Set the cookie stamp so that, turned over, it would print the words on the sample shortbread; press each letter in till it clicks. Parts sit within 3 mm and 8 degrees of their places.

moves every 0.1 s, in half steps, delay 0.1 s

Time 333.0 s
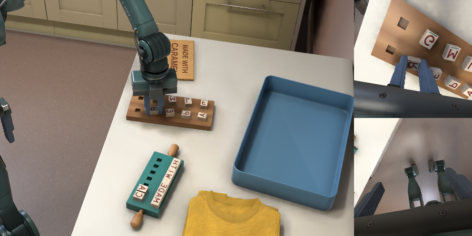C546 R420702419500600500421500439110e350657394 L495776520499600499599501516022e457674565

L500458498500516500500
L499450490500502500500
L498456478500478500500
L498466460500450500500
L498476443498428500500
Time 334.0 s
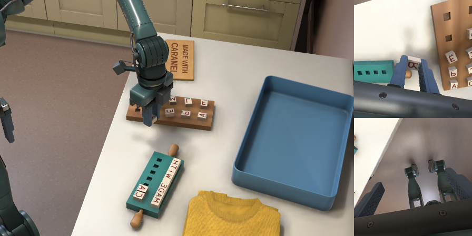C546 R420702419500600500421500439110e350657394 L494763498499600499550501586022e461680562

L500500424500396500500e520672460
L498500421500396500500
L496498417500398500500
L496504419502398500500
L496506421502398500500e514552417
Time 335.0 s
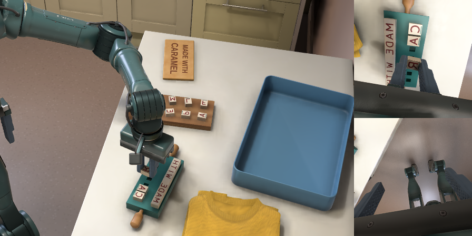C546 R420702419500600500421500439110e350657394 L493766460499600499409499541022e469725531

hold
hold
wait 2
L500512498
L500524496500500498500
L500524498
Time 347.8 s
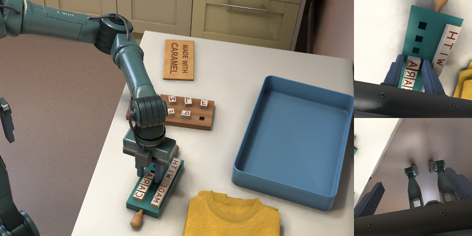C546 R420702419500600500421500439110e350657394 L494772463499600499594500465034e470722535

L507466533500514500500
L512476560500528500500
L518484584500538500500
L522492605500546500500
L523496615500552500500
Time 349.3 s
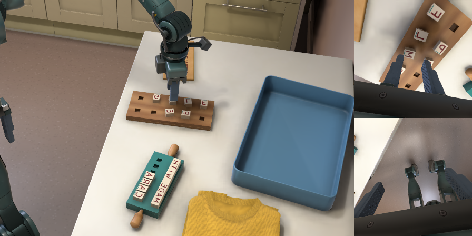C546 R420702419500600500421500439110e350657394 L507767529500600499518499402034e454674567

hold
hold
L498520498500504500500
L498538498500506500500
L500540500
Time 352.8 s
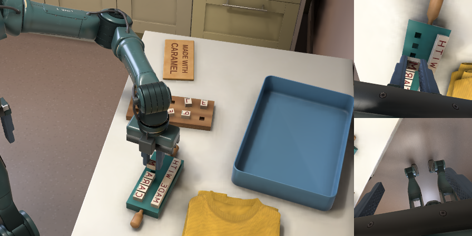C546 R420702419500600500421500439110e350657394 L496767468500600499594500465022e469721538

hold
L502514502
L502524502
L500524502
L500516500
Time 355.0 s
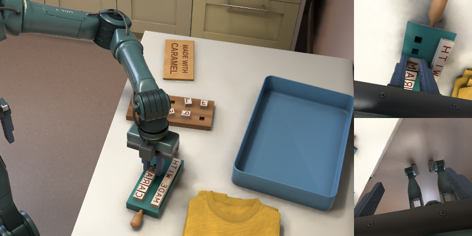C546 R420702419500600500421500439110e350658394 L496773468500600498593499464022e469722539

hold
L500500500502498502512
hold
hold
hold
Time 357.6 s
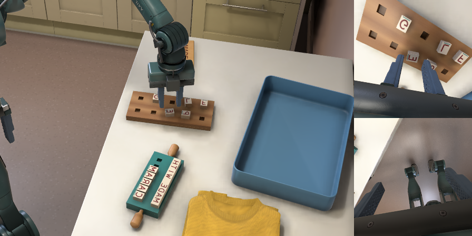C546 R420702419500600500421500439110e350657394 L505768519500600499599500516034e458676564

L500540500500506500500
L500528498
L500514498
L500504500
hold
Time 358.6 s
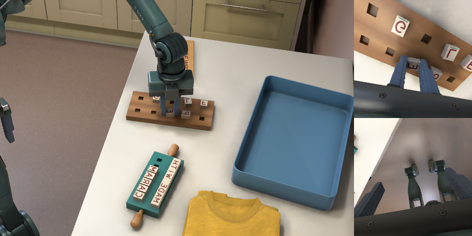C546 R420702419500600500421500439110e350657394 L505776519500600499599500512022e459680564

hold
L500478500500508500500
L500458498500516500500
L497448488500516500500
L495456473500512502500
L493466451500514502500
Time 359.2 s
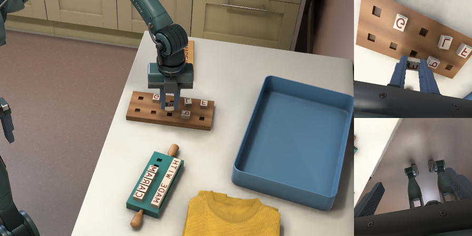C546 R420702419500600500421500439110e350657394 L505767517500600499600500503022e458677564

L489478429500518500500
L485488410500522500500
L484496402500524500500
L484502400500524500500
L486504400500524500500e526642440
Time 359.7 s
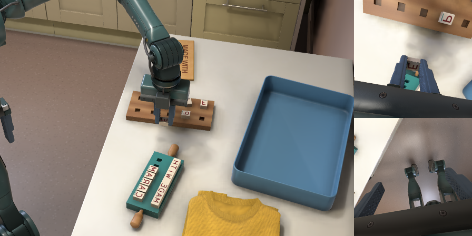C546 R420702419500600500421500439110e350657394 L501763496499600499599501484022e463691561

L485508406500522500500
L487512414500520498500
L489520435500516500500
L492522455500512500500
L496516479
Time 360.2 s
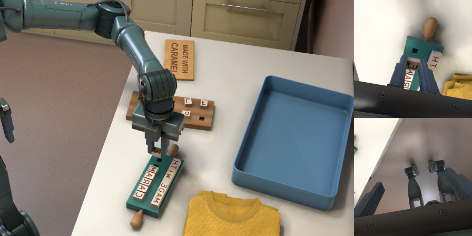C546 R420702419500600500421500439110e350657394 L498766475499600499594500467022e468718544

hold
L500500500
L500500500
L500502500
L500512500500504500500
L500522500
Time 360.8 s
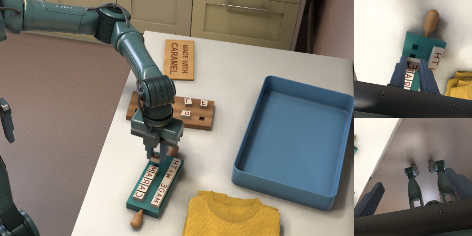C546 R420702419500600500421500439110e350657394 L498768473500600499594500465022e468720542

L500524500
L500516500500502500500
L500514502
L500514502
L500510502
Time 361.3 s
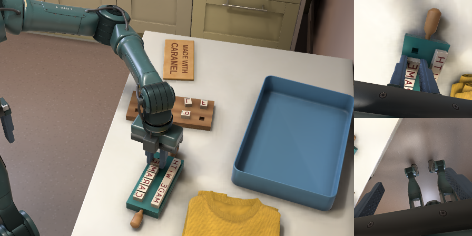C546 R420702419500600500421500439110e350657394 L498773473500600499593500463022e468721542

hold
hold
L498518502
L498530504
L496542504
L495550506
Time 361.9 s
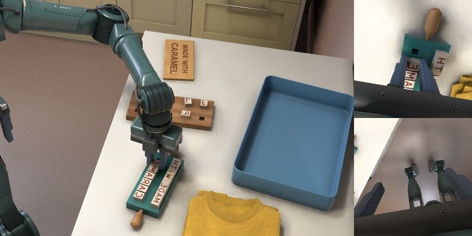C546 R420702419501600500421500439110e350657394 L498773473501600498593498463022e467722543

hold
L495550506
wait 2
L496530504
L498514502
L498506502
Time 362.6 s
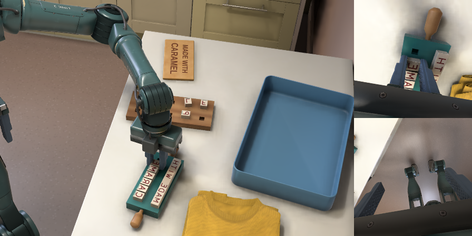C546 R420702419501600500421500439110e350658394 L498774473501600498593498463022e467722543

L500500502
hold
L500498500
hold
hold
L500500502502500500512
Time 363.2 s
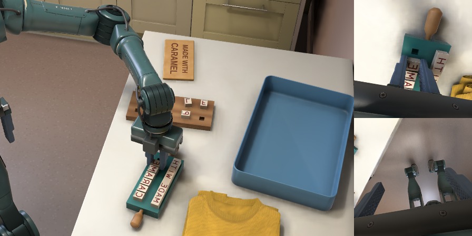C546 R420702419500600500421500439110e350657394 L498774473500600498593499463022e468722542

hold
hold
hold
L500490498
L500470498
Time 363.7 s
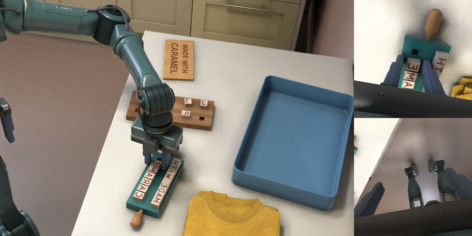C546 R420702419500600500421500439110e350657394 L498773473500600499593500463034e468722542

L501460506498504500500
L508462523500512502500
L517474548500526502500
L527480575500542500500
L534488598500556500500
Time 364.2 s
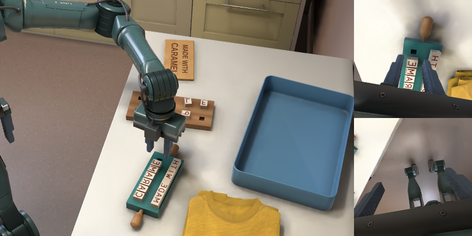C546 R420702419500600500421500439110e350657394 L500765478499600499589500455034e468716546

L541492613500564500500
L544498621500568500500
L544500623500570500500
L542504617500568500500
L541508613500564500500
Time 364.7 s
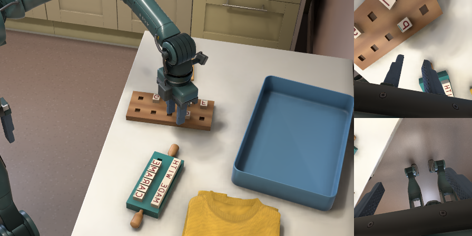C546 R420702419500600500421500439110e350657394 L510764507499600499551500414034e462689562

L535514594500554500500
L523520567500540500500
L514520538500524500500
L506512517
hold
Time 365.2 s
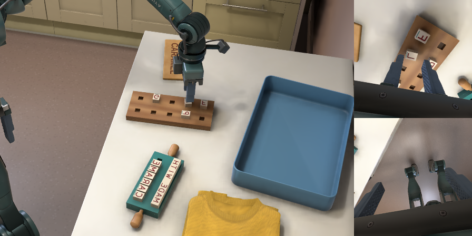C546 R420702419500600500421500439110e350657394 L518768528500600499512499401034e460681564

L498500500
hold
L498510498500502498500
L498530498500504498500
L498540498
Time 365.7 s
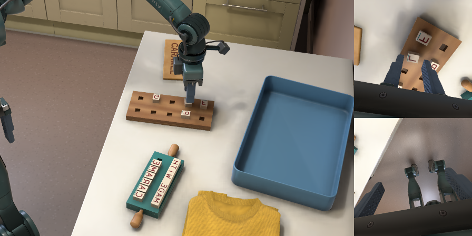C546 R420702419500600500421500439110e350657394 L518769529500600499510499400034e460681564

L502534500
L502520500
L500508500
hold
L498500500500500500478
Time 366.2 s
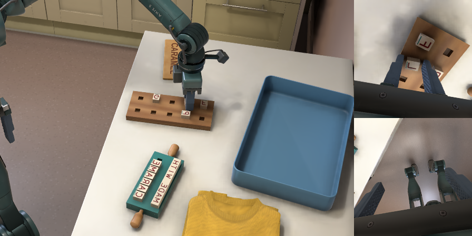C546 R420702419500600500421500439110e350657394 L518775529500600499509499400034e461685563

hold
L500500500
hold
hold
hold
L500478500500506500500
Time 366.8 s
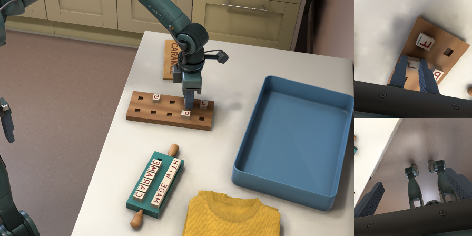C546 R420702419500600500421500439110e350657394 L518775529500600499509499400022e461685563

L498458498500510500500
L495448487500500500500
L489454469500482502500
L482466444500462502500
L472478421500448500500
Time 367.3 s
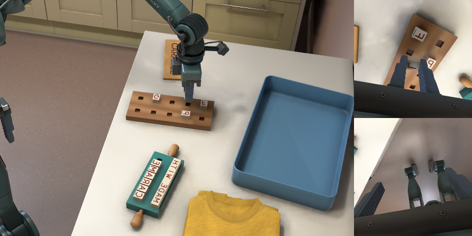C546 R420702419500600500421500439110e350657394 L517766526500600499511499401022e460680563

L464488402500436500500
L463494394500428500500
L461502388500424500500
L461506390500424500500e522632462
L462510396500428500500e520620444
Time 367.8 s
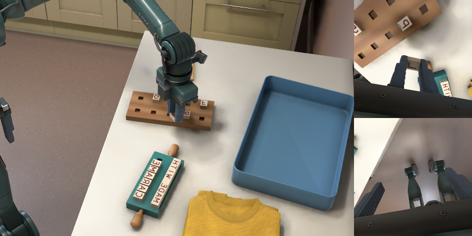C546 R420702419500600500421500439110e350657394 L508763500500600499563500422022e464695560

L466512402500436500500e517598433
L473518427500452500500e510570445
L481520452498468500500
L490516477498482500500
L497506492
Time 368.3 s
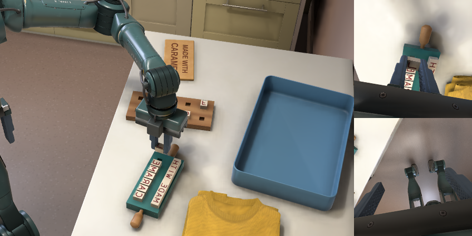C546 R420702419500600500421500439110e350657394 L500766479500600499593500462022e467718546

hold
hold
L502514500
L502526502
L500524502
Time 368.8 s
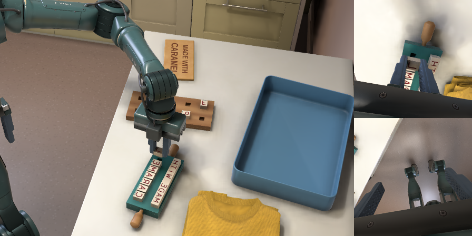C546 R420702419500600500421500439110e350657394 L500768478500600499594499465022e467719546

L500514500
L500514500
L500516500
hold
hold
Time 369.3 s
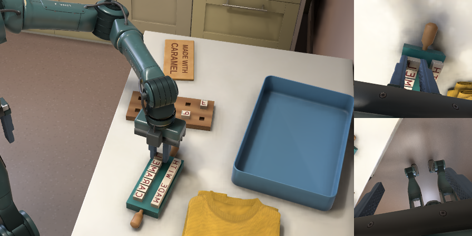C546 R420702419500600500421500439110e350657394 L500773478500600499594499465022e467720546

L498518502
L496530504
L496542504
L495550506
L493550505
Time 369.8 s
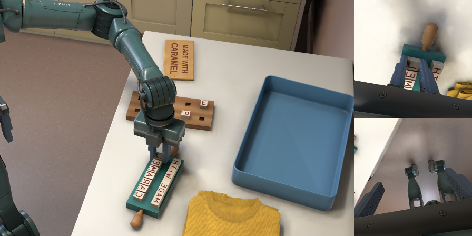C546 R420702419501600500421500439110e350657394 L500773478502600497594497465022e466720546

hold
hold
L496532504
L498514502
L498506500
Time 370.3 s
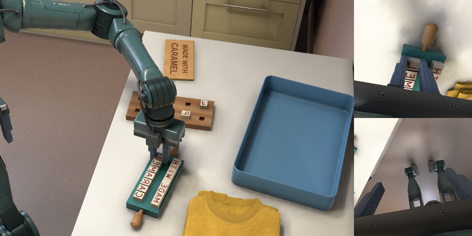C546 R420702419500600500421500439110e350658394 L500773478502600498594498465022e466720546

L498500500502500504500
hold
hold
hold
L500500500502500502512
hold
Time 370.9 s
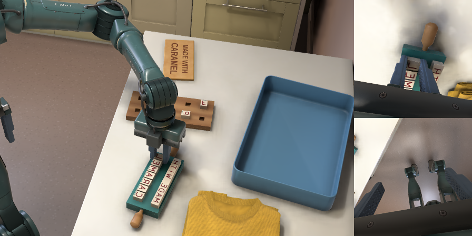C546 R420702419500600500421500439110e350657394 L500773478501600498594499465022e467720546

hold
hold
L500490502
L498470500
L498462496500500500540
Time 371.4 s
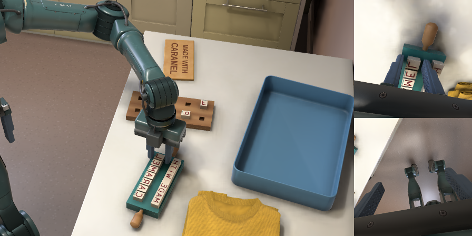C546 R420702419500600500421500439110e350657394 L500772478500600499594500465034e467720545

L497468490500500500540
L492468477500500500540
L486454462500500500533
L481440452
L480432444e521484448
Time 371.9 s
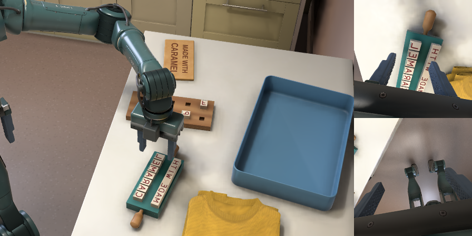C546 R420702419500600500421500439110e350657394 L497761472500600499594500465065e468720541

L480430442e523468450
L481430446e521464452
L483444454e516468459
L487460467e511474471
L492478481e508478483
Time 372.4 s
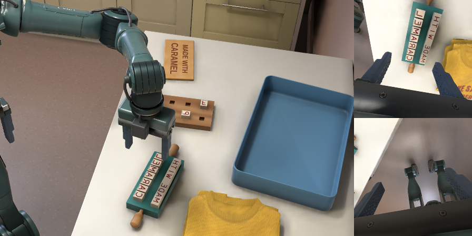C546 R420702419500600500421500439110e350657394 L492744458500600499594500465075e474713528

L497490494e502492496
L500498500e500500502
hold
hold
hold
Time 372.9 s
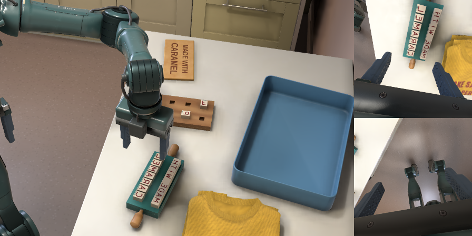C546 R420702419500600500421500439110e350657394 L492742457500600499594500465075e475711526

hold
hold
hold
hold
hold
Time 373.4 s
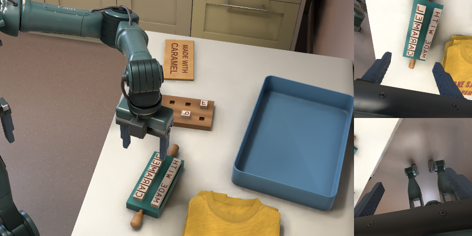C546 R420702419500600500421500439110e350657394 L492742457500600499594500465075e475711526

done
